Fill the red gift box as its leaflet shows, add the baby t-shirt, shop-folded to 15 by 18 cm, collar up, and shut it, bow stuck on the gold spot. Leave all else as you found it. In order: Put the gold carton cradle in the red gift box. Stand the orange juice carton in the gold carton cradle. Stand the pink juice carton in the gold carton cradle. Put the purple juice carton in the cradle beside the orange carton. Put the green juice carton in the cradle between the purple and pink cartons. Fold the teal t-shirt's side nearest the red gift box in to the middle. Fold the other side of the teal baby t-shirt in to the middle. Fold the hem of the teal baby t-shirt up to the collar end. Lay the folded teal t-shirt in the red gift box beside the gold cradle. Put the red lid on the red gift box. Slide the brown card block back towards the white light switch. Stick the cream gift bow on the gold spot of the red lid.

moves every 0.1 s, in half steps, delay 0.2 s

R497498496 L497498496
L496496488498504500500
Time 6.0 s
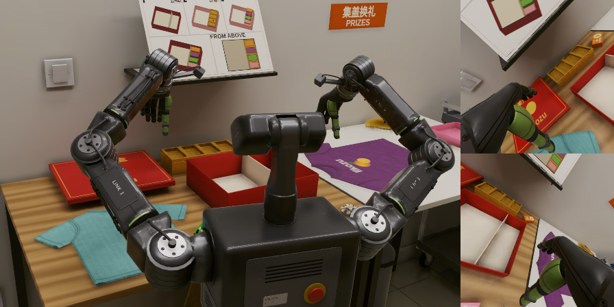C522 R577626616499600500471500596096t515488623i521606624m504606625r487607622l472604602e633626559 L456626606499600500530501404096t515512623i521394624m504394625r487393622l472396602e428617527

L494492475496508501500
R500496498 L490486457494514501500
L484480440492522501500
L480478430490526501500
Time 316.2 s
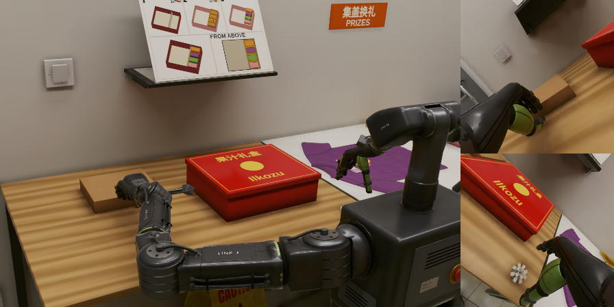C522 R595659596500600500443500582096t515488623i521601626m504606625r487606622l473602604e685619589 L441676584474582551538557427013t515467624i521439625m504440625r488438621l472437609e473650465

L491504521
L491500521
L489498522
L489498524e500494530
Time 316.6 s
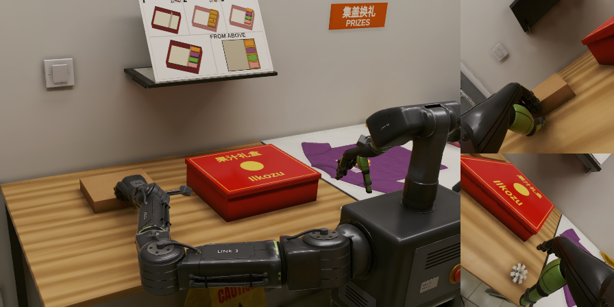C522 R595659596500600500443500582096t515488623i521601626m504606625r487606622l473602604e685619589 L439678589474582550538557427013t515467624i521439625m504440625r488438621l472437609e473652471

L489498524m500499500e502494526
L489498524m500499501e502498528
L489498524m500498501e502498530
L489498524e504496526
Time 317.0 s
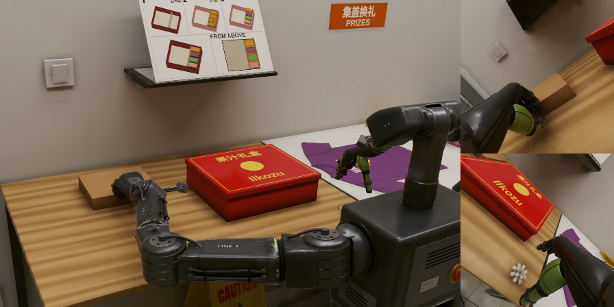C522 R595659596500600500443500582096t515488623i521601626m504606625r487606622l473602604e685619589 L436678594474582550538557427013t515467624i521439625m504440625r488438621l472437609e473651477

L489496524
R502498498 L489496522
L489498524
L489498522
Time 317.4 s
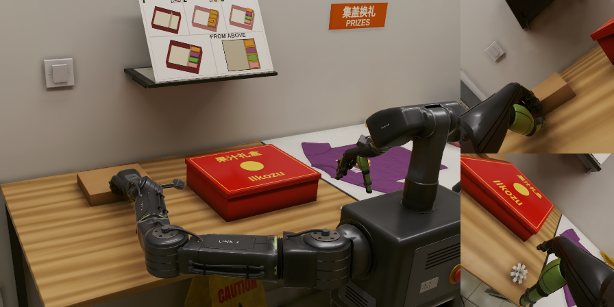C522 R595659596500600500443500582096t515488623i521601626m504606625r487606622l473602604e685619589 L433678599474582551538557427013t515467624i521439625m504439625r488438621l472437609e474650483

L489498524
L489496524
L489498522
L490496518
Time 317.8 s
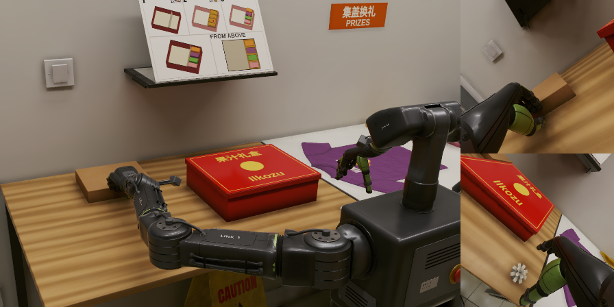C522 R595659596500600500443500582096t515488623i521601626m504606625r487606622l473602604e685619589 L431679604473582550538557427013t515467624i521439625m504439625r488438621l472437609e474649488

L494496513
L497496506
Lm499500500
hold
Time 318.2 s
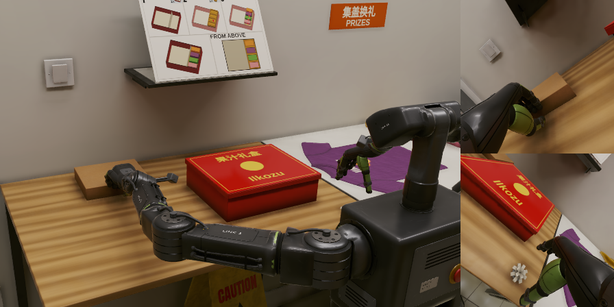C522 R595659596500600500443500582096t515488623i521601626m504606625r487606622l473602604e685619589 L429678608473582550538557427013t515467624i521439625m504439625r488438621l472437609e476648494

hold
Lm501500500
Ri501505499r500493501l499501499
Ri502505499m501500500r500465497l501482506
Rm502500500r502438471l505451497
Ri502501500m502500500r503446451l507440470
